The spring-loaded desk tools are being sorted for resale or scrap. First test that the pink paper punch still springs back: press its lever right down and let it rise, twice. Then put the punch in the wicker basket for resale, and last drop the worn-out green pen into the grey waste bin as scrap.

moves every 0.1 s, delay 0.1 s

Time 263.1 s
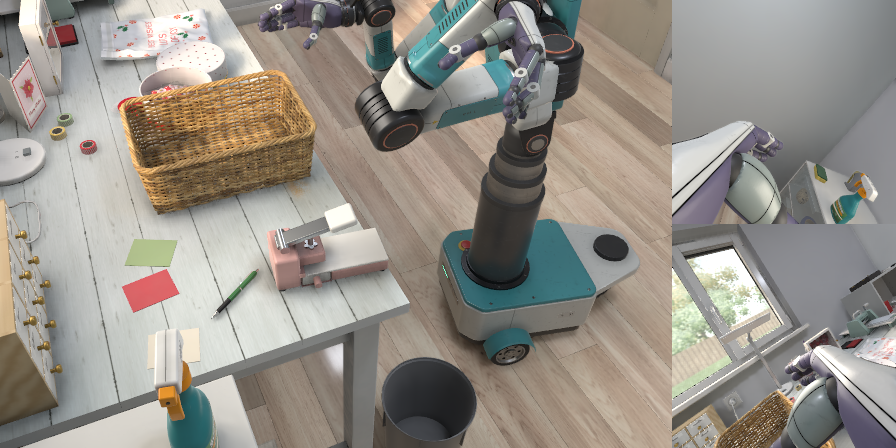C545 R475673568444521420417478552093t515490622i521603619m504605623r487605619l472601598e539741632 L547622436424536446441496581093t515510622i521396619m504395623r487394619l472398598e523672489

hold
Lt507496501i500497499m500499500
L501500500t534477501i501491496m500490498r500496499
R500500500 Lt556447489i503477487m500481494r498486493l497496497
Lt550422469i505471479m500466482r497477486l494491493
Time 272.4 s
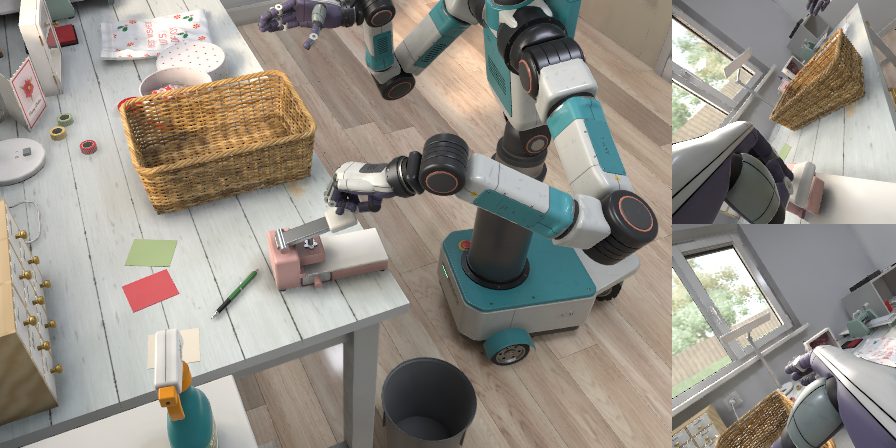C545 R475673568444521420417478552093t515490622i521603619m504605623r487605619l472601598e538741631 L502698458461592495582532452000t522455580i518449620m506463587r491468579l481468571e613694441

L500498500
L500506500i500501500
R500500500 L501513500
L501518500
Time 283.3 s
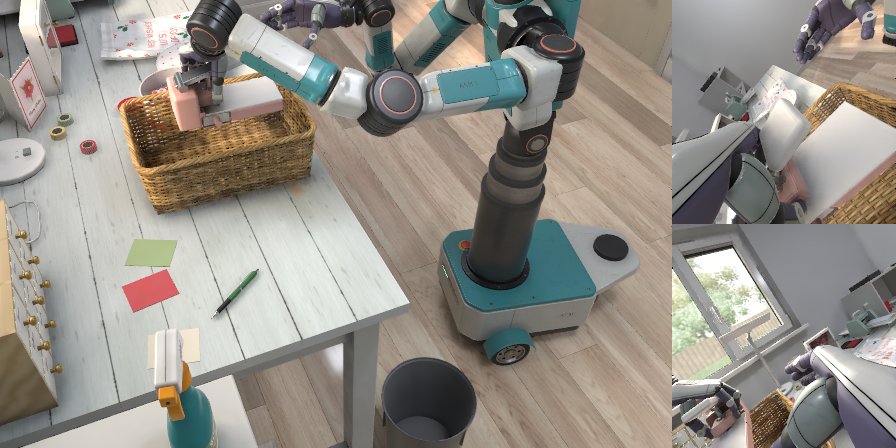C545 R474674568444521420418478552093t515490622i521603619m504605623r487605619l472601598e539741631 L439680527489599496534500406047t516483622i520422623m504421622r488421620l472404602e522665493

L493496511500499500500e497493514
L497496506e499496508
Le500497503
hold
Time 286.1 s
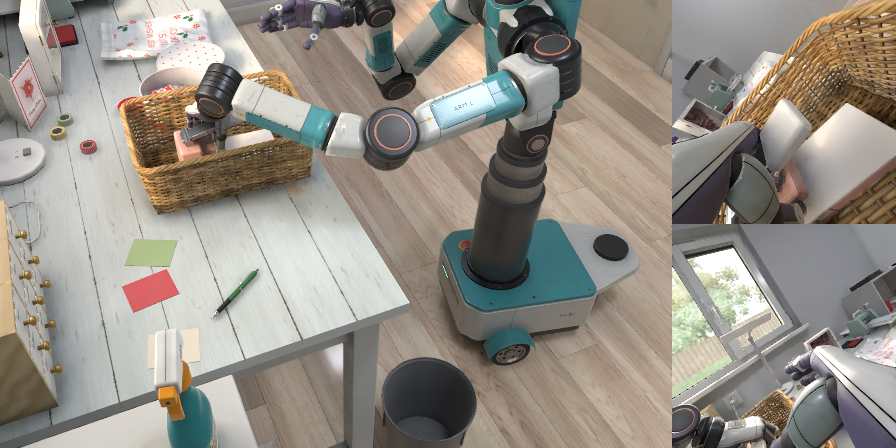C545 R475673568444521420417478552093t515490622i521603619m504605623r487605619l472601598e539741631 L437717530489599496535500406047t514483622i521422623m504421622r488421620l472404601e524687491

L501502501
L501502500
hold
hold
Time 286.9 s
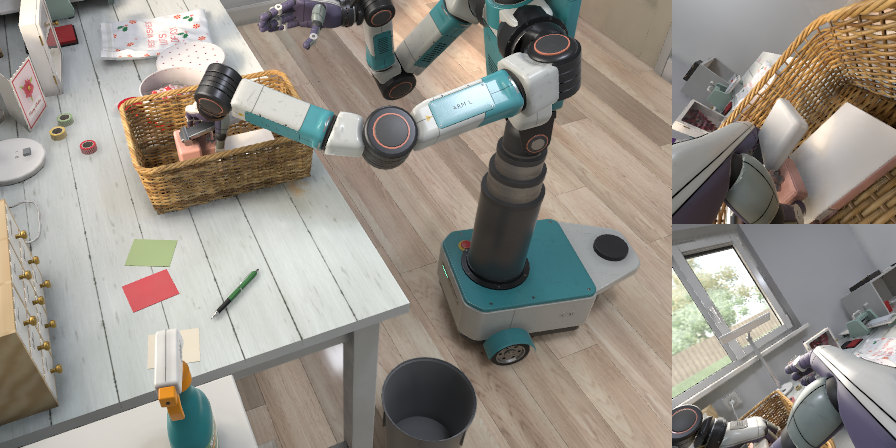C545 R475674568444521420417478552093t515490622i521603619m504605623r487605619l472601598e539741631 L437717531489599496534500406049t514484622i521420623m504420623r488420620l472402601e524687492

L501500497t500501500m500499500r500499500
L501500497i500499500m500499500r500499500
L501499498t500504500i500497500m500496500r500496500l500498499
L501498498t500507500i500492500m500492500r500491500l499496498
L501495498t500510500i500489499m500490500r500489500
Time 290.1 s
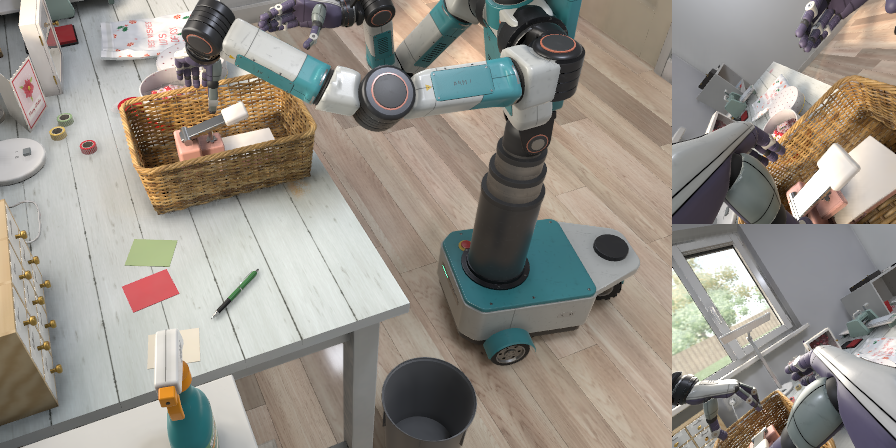C545 R475674568444521420417478552093t515490622i521603619m504605623r487605619l472601598e539741631 L437686530489599496534500406079t515500622i521405621m504406623r488404619l472405602e521668496

Lt500509500i495493497m501549475r501548483l505541499
Lt500508500m502544468r503551468l508552482
Lm501524478r503535463l508544470
Ll506522474
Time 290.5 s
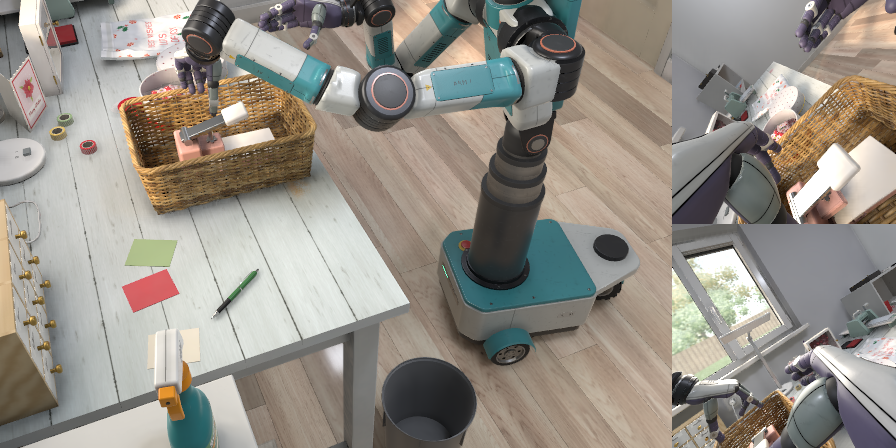C545 R475674568444521420417478552093t515490622i521603619m504605623r487605619l472601598e539741631 L437686530489599496534500406066t515510622i516397619m505460594r490464591l479460589e521668496

Lm501504493l503508483
Ll502501493
L501499497500499501500t500496500i500503501r500500499l502501494
L502499491500498501500t501493500i500506502e504501489
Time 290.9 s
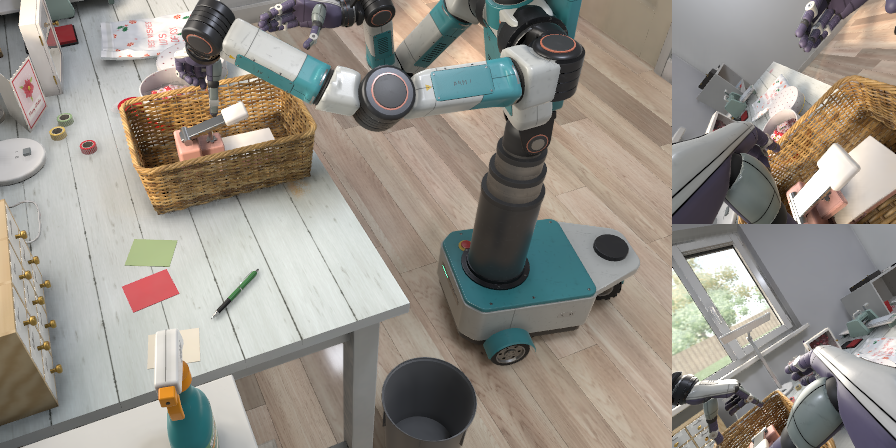C545 R475674568444521420417478552093t515490622i521603619m504605623r487605619l472601598e539741631 L437686530489599496535500406065t515510622i516397619m506464588r491468579l481467573e521668495

L505499480500495502500t500490500i499509502m500500499e508505478
L507499468501492503500t500489500i499510502e513510469
L508501459501490503500t500490497i500509497
L509501454501489504500t500489489i500509492
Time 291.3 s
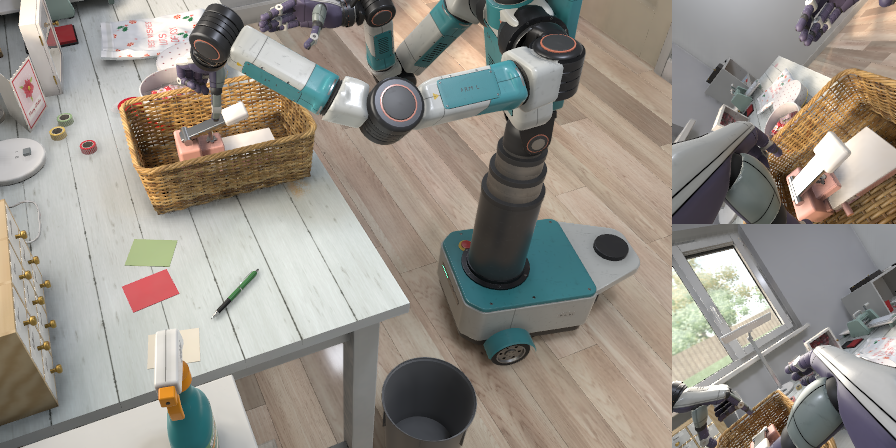C545 R475673568444521420417478552093t515490622i521603619m504605623r487605619l472601598e539741631 L439686519486599495543502410047t515498622i515408621m506464587r491468578l481468571e526672483

L510501452500488505500t500490487i500509487
L510504451500488504500t501491488i501509487
L510509451501488504500t501491493i502510492
L510513451501488504500t501491495i502510496
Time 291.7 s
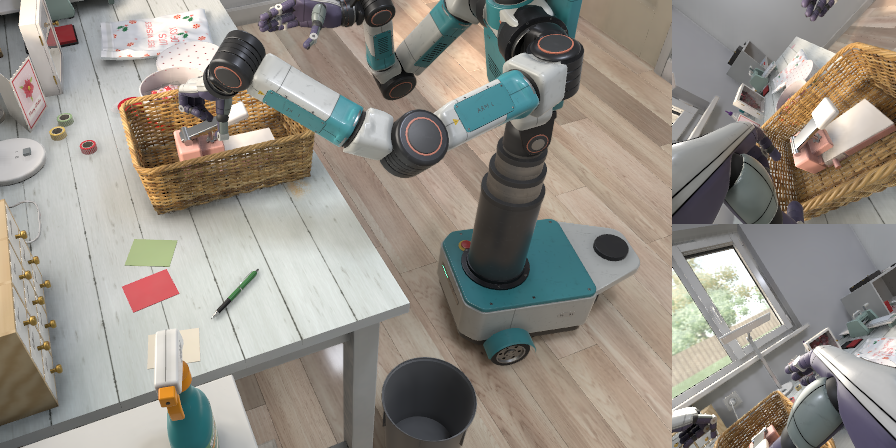C545 R475674568444521420417478552093t515490622i521603619m504605623r487605619l472601598e539741631 L442688498480598493558506419028t516485608i516420607m506464587r491468578l481468571e536678469

R501499499 L510517452500488504500t501490497i501510499
L510521455500488504500t501496498i501506499e528513475
L509524456500489504500t501496499i501504500
L509525457500490504500t500497500i500502500
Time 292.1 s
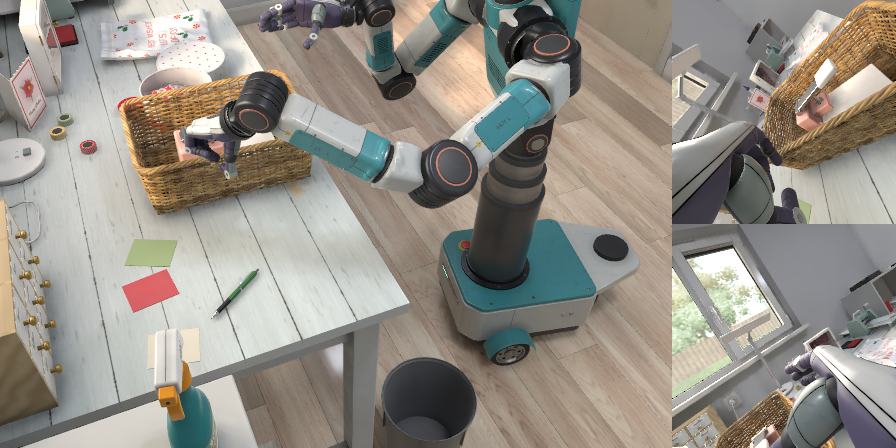C545 R475673568444521420417478552093t515490622i521603619m504605623r487605619l472601598e539741631 L446696478476596489572510431013t517476604i517431605m506464587r491468578l481468571e548685458

L508527458500490504500t500497500
L508527458500489504500t500500499i500503499r500501499
L509525460500489504500t500496498i501507497m500501497r500501496l501501497
L508523463500491503500t500499500i500500499m500499500r500500499l501500500
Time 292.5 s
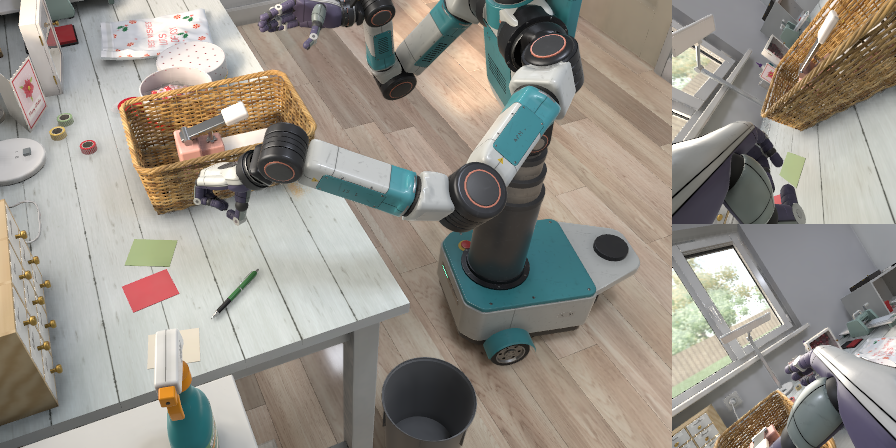C545 R475673568444521420417478552093t515490622i521603619m504605623r487605619l472601598e539741631 L449708459472595485581515443009t517473604i518434605m506464587r491469578l481468571e559691452

L506519470500493503500i499498501m500500501r500500501
L504512480500495502500
L503506490500497501500m500500501
R501499501 Li500499500
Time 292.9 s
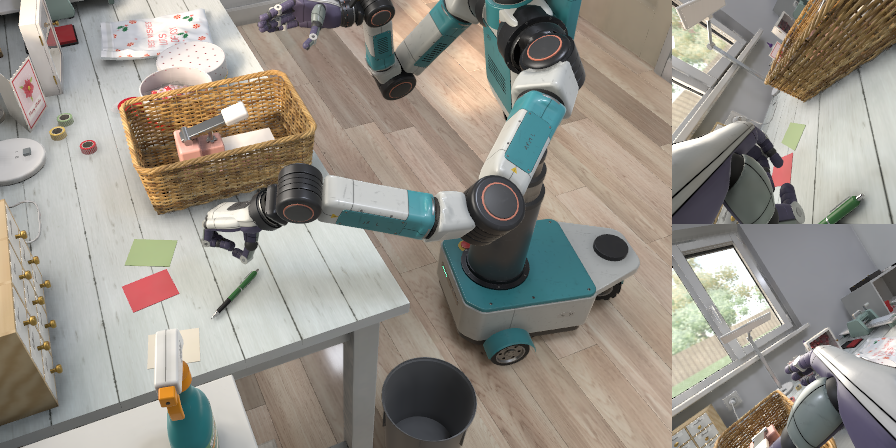C545 R475674568444521420418478552093t515490622i521603619m504605623r487605619l472601598e539741631 L451715448470594483585518451008t517472604i518433605m506464587r491469578l482468570e563693450

hold
hold
hold
hold
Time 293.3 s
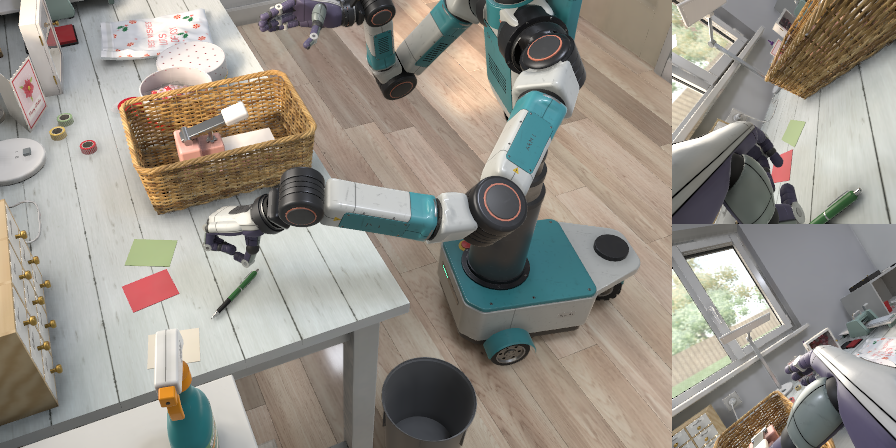C545 R475673568444521420418478552093t515490622i521603619m504605623r487605619l472601598e539741631 L451715447470594483586518452009t517472604i518433605m506464587r491469579l482468571e563693450

L500499499
hold
hold
L500499501
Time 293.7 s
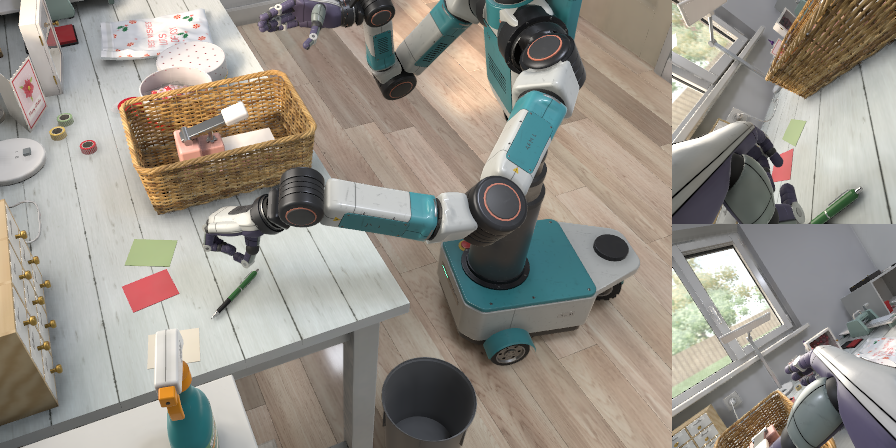C545 R475673568444521420417478552093t515490622i521603619m504605623r487605619l472601598e539741631 L451715447470594483586518452009t517472604i518433605m506464587r491469579l482468571e563693450

hold
hold
L501501499501500499500
L501503497502500497500
L501506495503500494500
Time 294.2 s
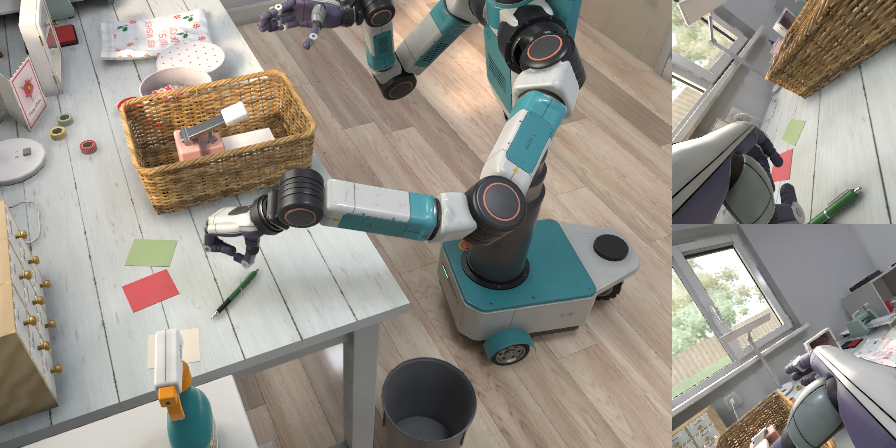C545 R475673568444521420417478552093t515490622i521603619m504605623r487605619l472601598e539741631 L451716446473595485586516452009t517472604i518433605m506464587r491469579l482468571e562693450

L502510493504500490500
L503513490505501487500
L504514488505501486500
L503516488506500486500
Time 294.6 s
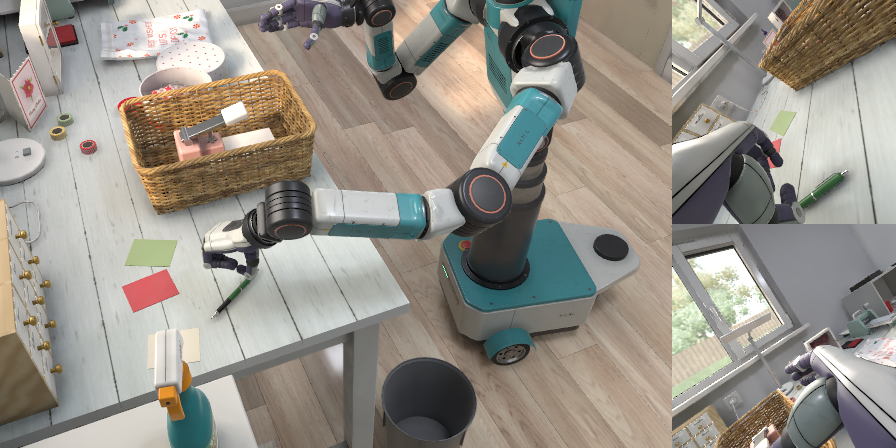C545 R475673568444521420417478552093t515490622i521603619m504605623r487605619l472601598e539741631 L454723441492599492588503452009t517472604i518433605m506464587r491469579l482468571e554690455

R500500501 L502516490506500487500
L501516494504501490500
L501517497
L501515498500500498500
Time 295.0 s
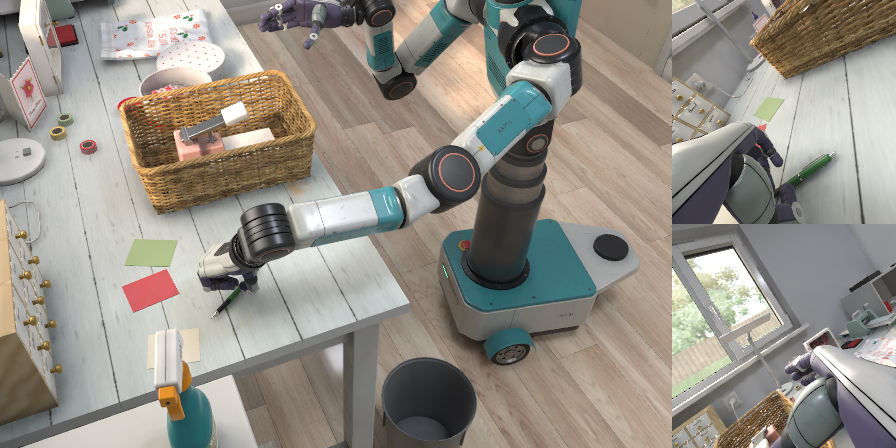C545 R475674568444521420418478552093t515490622i521603619m504605623r487605619l472601598e539741631 L454729440504600498587496451009t517472604i518433605m506464587r491469579l482468571e544685462

L501512498
L500509500
L501507499
L501504499
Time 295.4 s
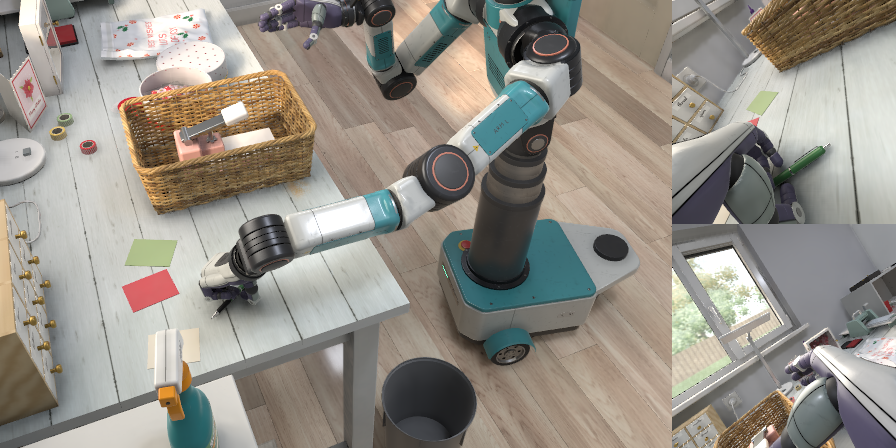C545 R475673568444521420418478552093t515490622i521603619m504605623r487605619l472601598e539741631 L454733439504600498587495451009t517472604i518433605m506464587r491469579l482468571e543686463

hold
hold
Lt500498500i500500501
Lt500495500i500503501
hold
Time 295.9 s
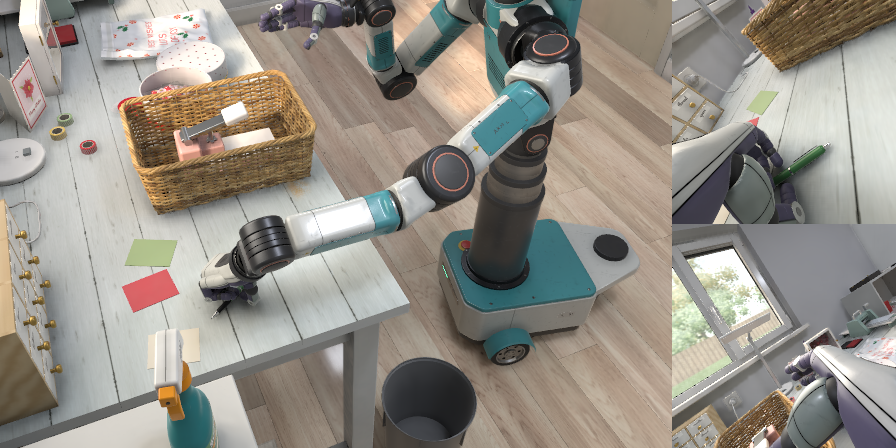C545 R475674568444521420417478552093t515490622i521603619m504605623r487605619l472601598e539741631 L454734439504600498587495451005t517469604i518435604m506464587r491469579l482468571e543686463

R500499500 Li500504500
Lt500498500i500504500
Li500504500
Lt500498500i500504500
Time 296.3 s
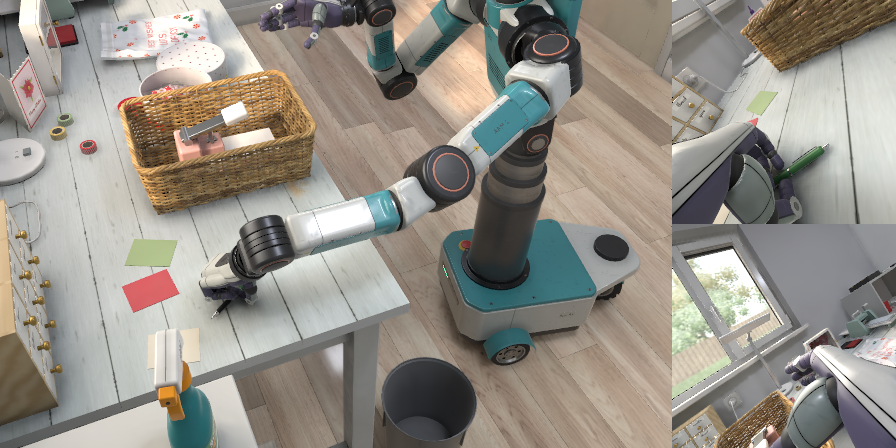C545 R475673568444521420418478552093t515490622i521603619m504605623r487605619l472601598e539741631 L454734440504600498587495451000t517466604i519439604m506464587r491469579l482468571e543687463

L502501498t500497500i500504500
Lt500497500i500504500
Lt500497500i500504500
Lt500501499i500501500r500500499
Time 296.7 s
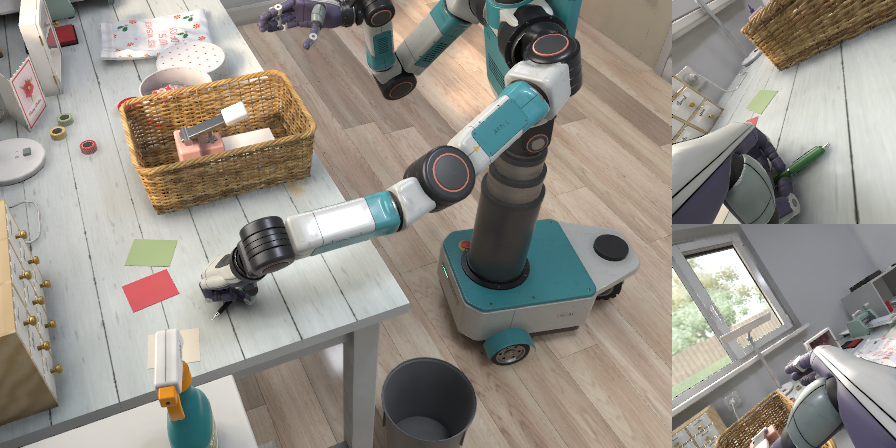C545 R474673568444521420417478552093t515490622i521603619m504605623r487605619l472601598e539741631 L454734439504600498587495451000t517464604i519443603m506464587r491469579l482468571e543687463

Lt501498498i501502499m500501497r500501497l501500498
R501500501 L500500500m500502496r500501496l502501496
L500496501t501495498i501503498m500502496r500501496
L500492501i500504498m500502496r500501496l502501496
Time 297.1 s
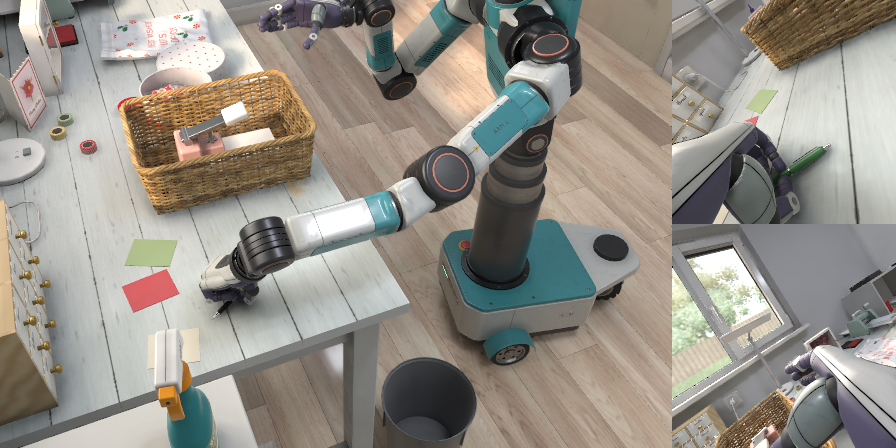C545 R475674568444521420417478552093t515490622i521603619m504605623r487605619l472601598e539741631 L454734439505600498587495451000t518463604i520444603m506465584r491470575l483469567e543686463

L501486500m500502496r500501496l501501496
L501479500m500501496r500501496l501501496
L501471500m500501496r500501496l501500497
R500500501 L501467502501500501500m500501496r500501496l501500498
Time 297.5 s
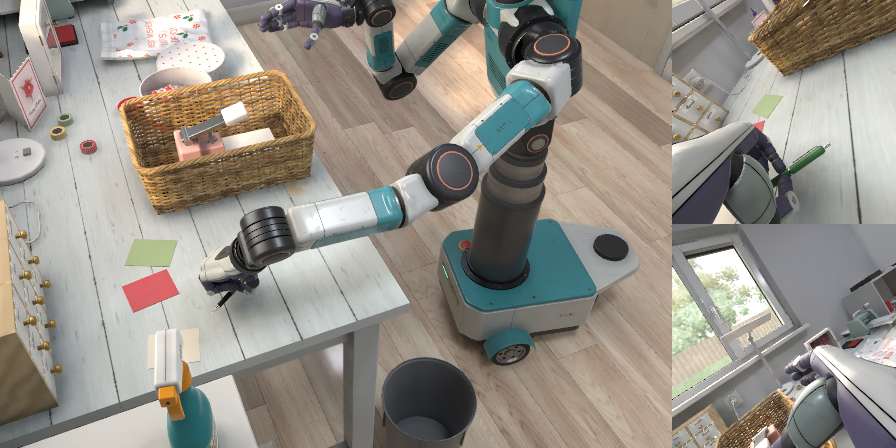C545 R475674568444521420417478552093t515490622i521603619m504605623r487605619l472601598e539741631 L455725439505600498587495452000t518463604i519444603m507467579r492471571l483470562e544683461

L507468502503500505500m500501496r500501496l501499498e518498483
L515476502505500509500e533510474
L522488502508501512500t500497498m500500497r500500497l500499499
L526495504510502515500
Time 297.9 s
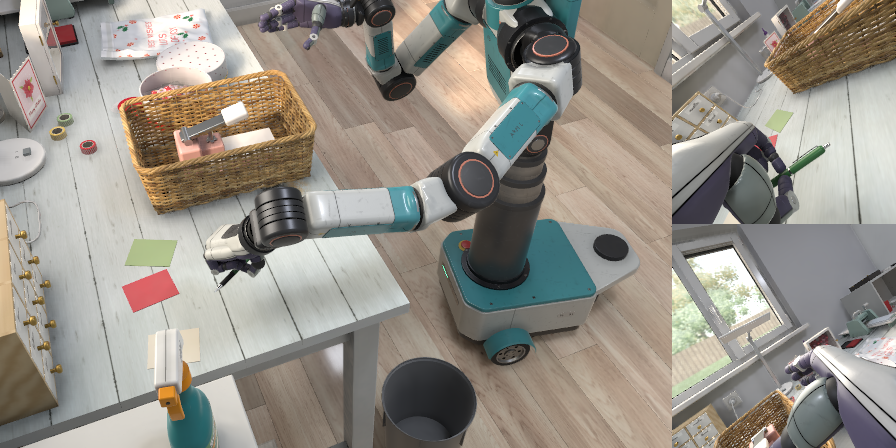C545 R475673568444521420417478552093t515490622i521603619m504605623r487605619l472601598e539741631 L460715440493600504587509451000t518462604i519444603m507468575r492472568l483469559e556687452

L528500504510501516500
L529501503510501516500m500500499r500500497
R500499500 L529501503511501516500
L529501503510501516500
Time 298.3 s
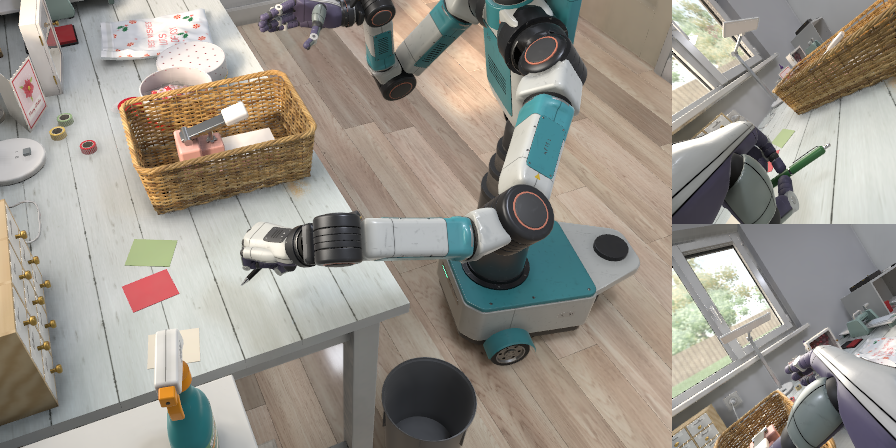C545 R475673568444521420417478552093t515490622i521603619m504605623r487605619l472601598e539741631 L471715442469593519581536453000t518462604i519444603m507468573r492471567l483469559e578696444

L530501504508501515500e550503490
L532501505507501514500e549497492
L532501505505501511500e544495495
L531501506503500507500e539493497
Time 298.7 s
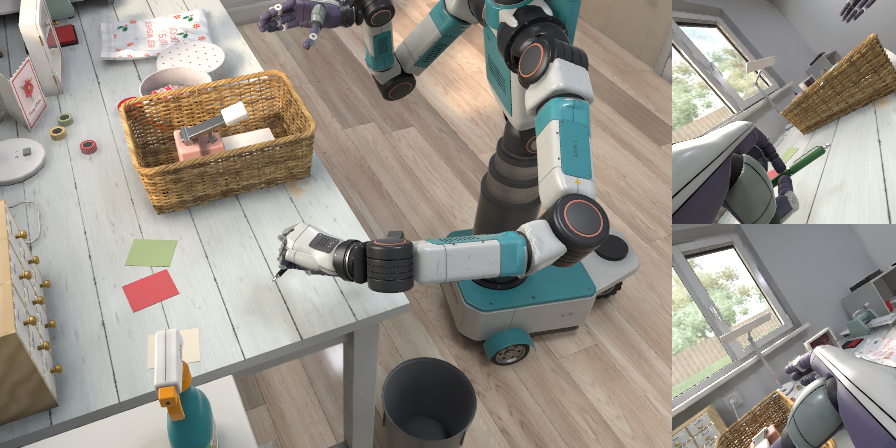C545 R474673568444521420417478552093t515490622i521603619m504605623r487605619l472601598e539741631 L484715444451583528570556457000t518462604i519444603m507468573r492471566l483469559e599696441

L529501507501500505500e535498500
L529502508501501505500e532510505
R500500499 L534502508499500504500e535521511
L541501508496499502500e539526516
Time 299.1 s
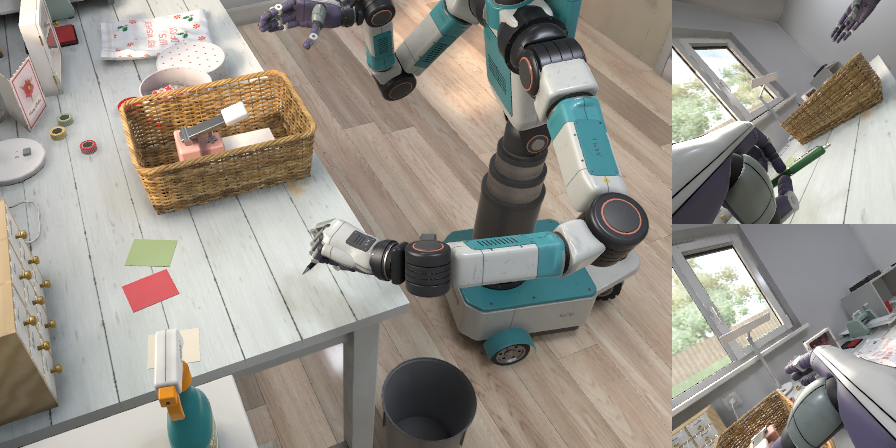C545 R475673568444521420417478552093t515490622i521603619m504605623r487605619l472601598e539741631 L499715448444578527566562456000t518462604i519444603m507468573r492471566l483469559e615699443

R501499501 L546500509494498501500e543524520
L549501510492498499500e546517522
L553503511491497498500e548513525
L554506512491497497500e548513529
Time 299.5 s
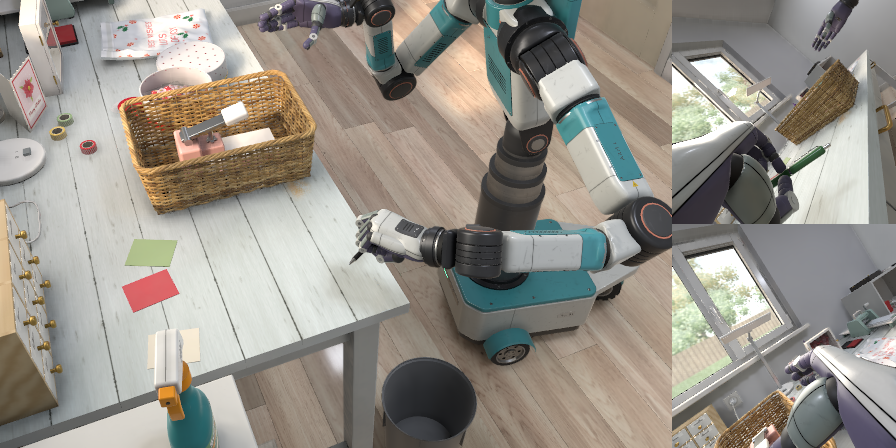C545 R475673568444521420417478552093t515490622i521603619m504605623r487605619l472601598e539741631 L518715452443581516567557453000t518462604i519444603m507468573r492471566l483469559e635707452

L551513512491497497500e545513533
L547520511491496497500
L542528510493495496500
L534536508494494496500
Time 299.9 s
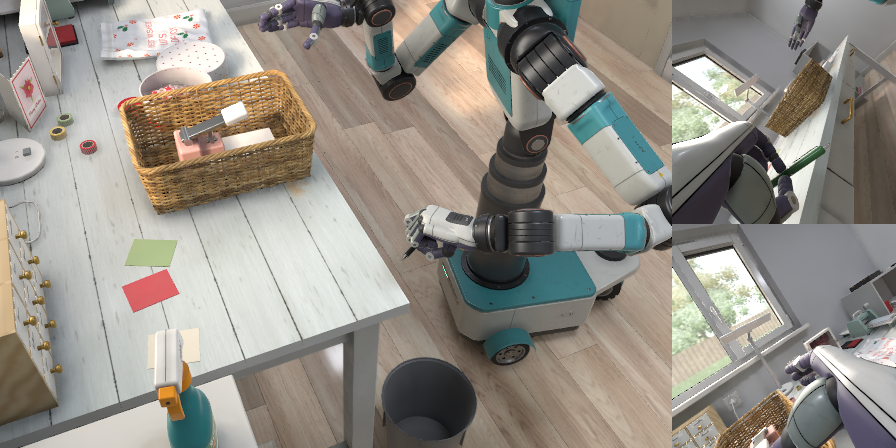C545 R475673568444521420417478552093t515490622i521603619m504605623r487605619l472601598e539741631 L538723456446584502572548450000t518462604i519444603m507468573r492471566l483469559e653712468

L526543506496494497500
L519548505498494498500e517510531
L513552504499495497500
L508553502499495497500
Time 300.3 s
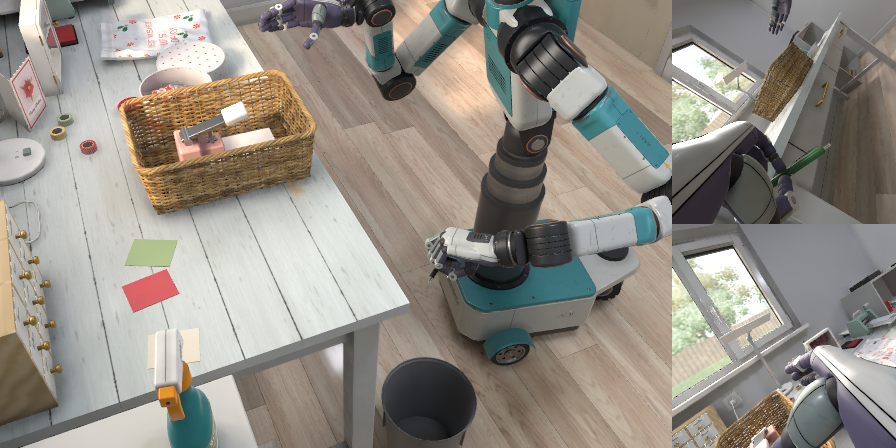C545 R475673568444521420417478552093t515490622i521603619m504605623r487605619l472601598e539741631 L547743458449586494578543455000t518462604i519444603m507468573r492471566l483469559e661717481

L505553502499494498500
L505553502500494498500
L505552502500494498500
L504552501500494498500
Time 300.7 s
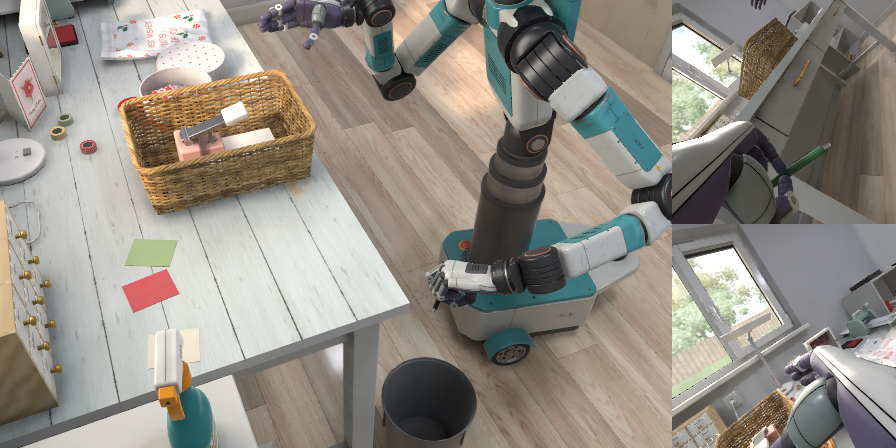C545 R475673568444521420417478552093t515490622i521603619m504605623r487605619l472601598e539741631 L550770458453587488584540463000t518462604i519444603m507468573r492471566l483469559e661725491

R499500500 L504553501500494498500
R500500501 L504553502500494498500
L504553502500495498500
L504552501499494498500
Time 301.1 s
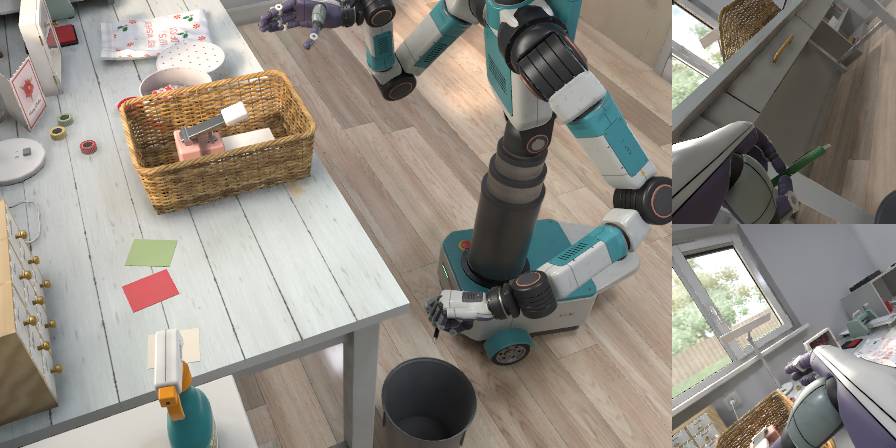C545 R475674568444521420418478552093t515490622i521603619m504605623r487605619l472601598e539741631 L551793458456589485587538470000t518462604i519444603m507468573r492471566l483469559e655734500

L504552501499494498500
L505553502500494497500
R500499499 L506552501500494497500
L505549502500495498500e480514508
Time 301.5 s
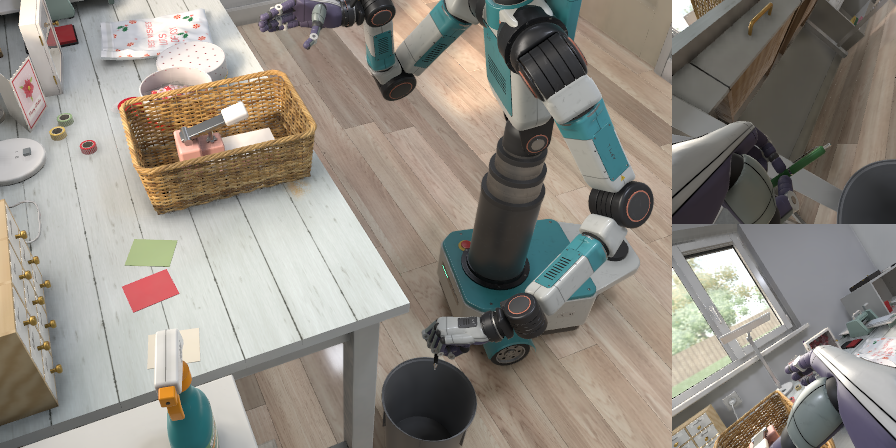C545 R475673568444521420417478552093t515490622i521603619m504605623r487605619l472601598e539741631 L553814459460590481591535477000t518462604i519444603m507468573r492471566l483469559e647743507

L504544501500495499500e482510501
L503536500500495498500
L502527501
L502517500499498499500
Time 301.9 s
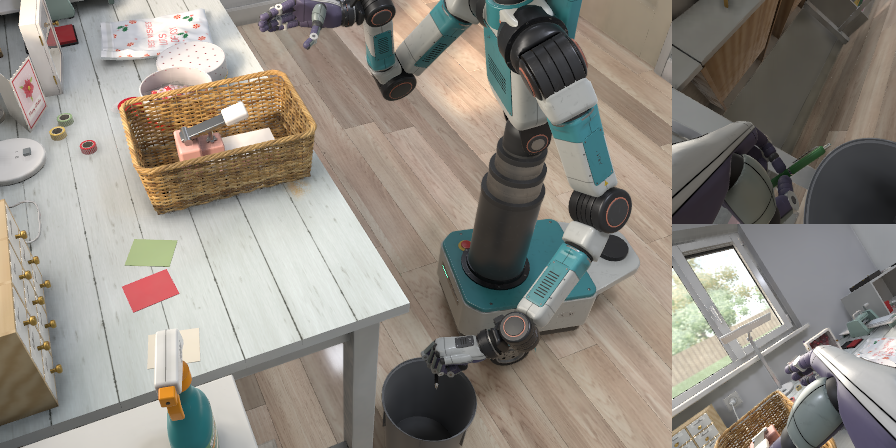C545 R475673568444521420417478552093t515490622i521603619m504605623r487605619l472601598e539741631 L554830459463591479593534482000t518462604i519444603m507468573r492471566l483469559e639747509

L501509500
L501503500
L500500500
hold
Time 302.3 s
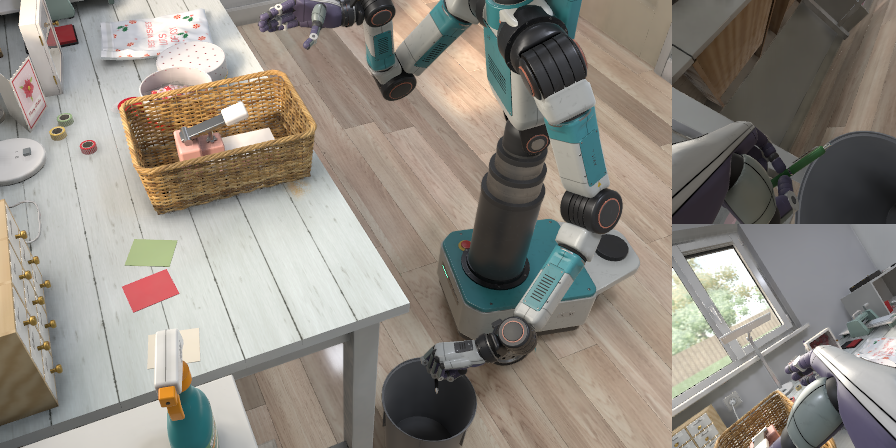C545 R475673568444521420417478552093t515490622i521603619m504605623r487605619l472601598e539741631 L555833459464591478593533483000t518462604i519444603m507468573r492471566l483469559e637748510

hold
hold
hold
R500500500 L501500500
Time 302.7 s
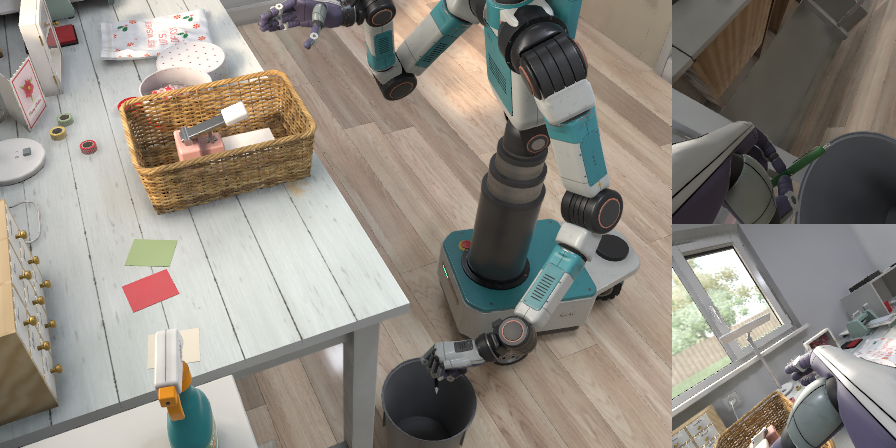C545 R475673568444521420418478552093t515490622i521603619m504605623r487605619l472601598e539741631 L555833459464591478593533483000t518462604i519444603m507468573r492471566l483469559e637748510

hold
hold
hold
Lt500498499i501502499
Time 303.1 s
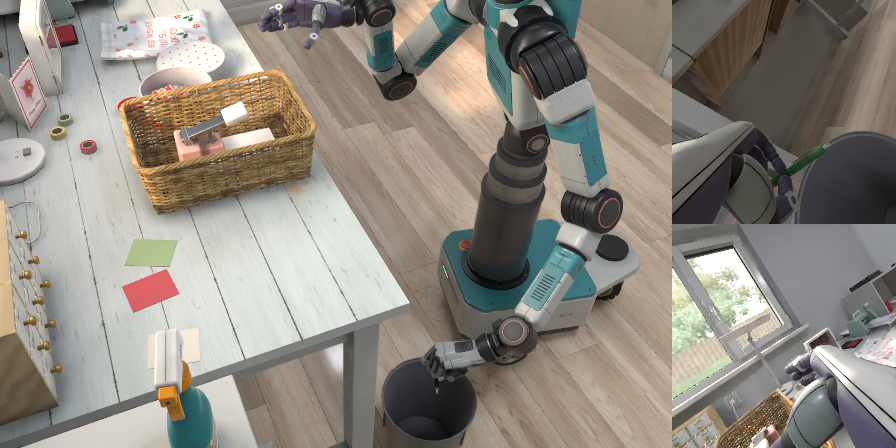C545 R475673568444521420417478552093t515490622i521603619m504605623r487605619l472601598e539741631 L555833459464591478593533483000t518462604i519444603m507468573r492471566l483469559e637748510

R500499500 Lt500499500i500501500r500500499l501500500
Lt500501500i500499500r500500499l500500499
Lr499500500l500500501
Lt500501500i500499500r499500500l500500501
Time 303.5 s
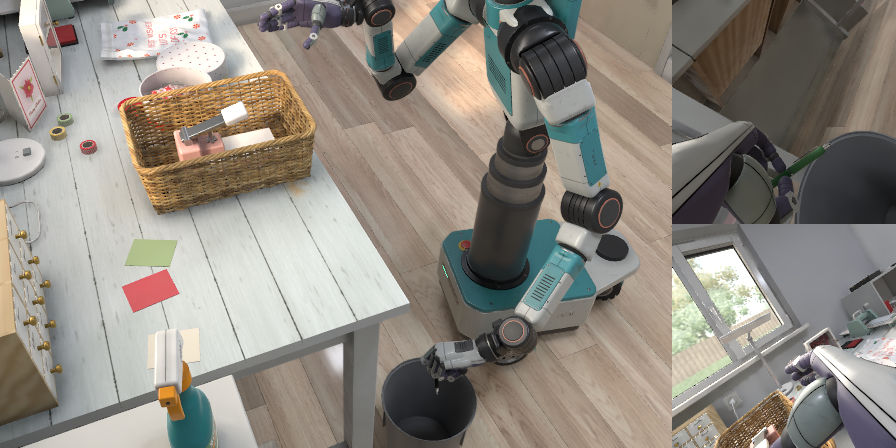C545 R475673568444521420417478552093t515490622i521603619m504605623r487605619l472601598e539741631 L555833459464591478593533483000t518464604i519442603m507468573r492472567l483469558e637748510

Lt500502500i500499500r500500501
Lt500505500i499496501r501500500
Lt500508499i499492501m500499506r500499503l500500504
Lt500505499i499493501m500498507r500498505
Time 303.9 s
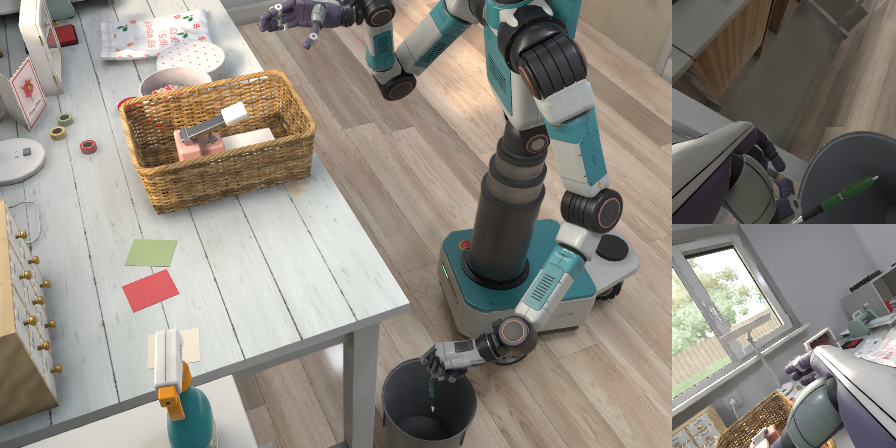C545 R475673568444521420417478552093t515490622i521603619m504605623r487605619l472601598e539741631 L555833459464591478593533483001t518469604i519438604m507467574r492471568l483469560e637748510

Lt500502500m500499505r499499506l500499508
Lm500499503r499498505l500499505
Lm500499503r500499503l500499504
L501498501t499503500i499497500r500499503l500499502
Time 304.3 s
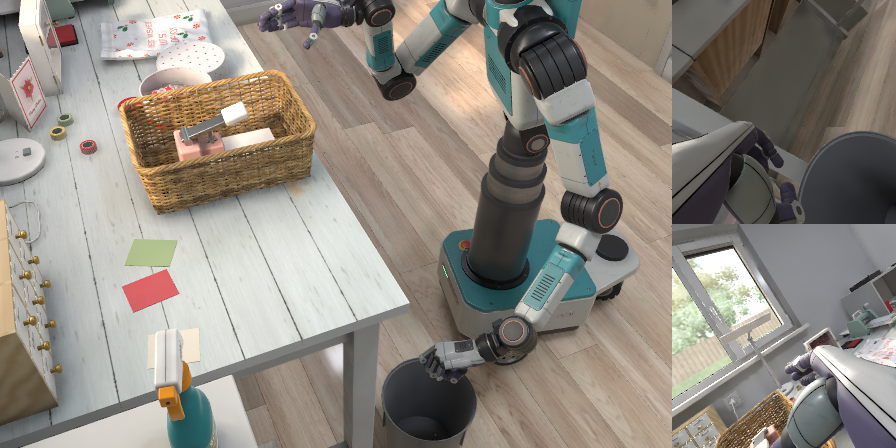C545 R475673568444521420417478552093t515490622i521603619m504605623r487605619l472601598e539741631 L555833459464591478593533483006t518471604i518434605m507466580r491469575l482468566e637748510

L502494502t499507500i499493500m500499503l500499502
L504488504t499509501i499491500m499499503r500500502l500499502e514493499
L506481507t499510503i499489501m499499503l500500503e524487495
R500500500 L507476510t498511506i498489506m500499503l500500503e529483494
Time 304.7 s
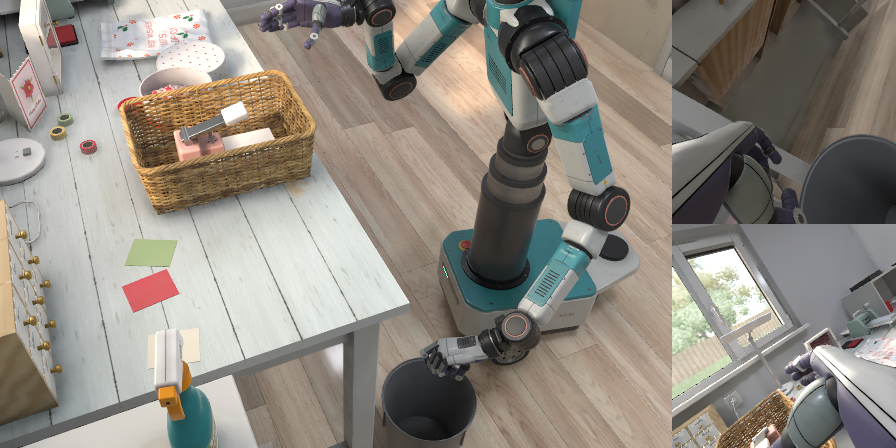C545 R475673568444521420417478552093t515490622i521603619m504605623r487605619l472601598e539741631 L557828461464591478593533483020t517480605i517424605m506465584r491469578l482467569e643745509

R500500501 L506475511t498510507i498491509l500500501
L505477509t499506505m500499502l500500501
L504484507t500503503
L503491504
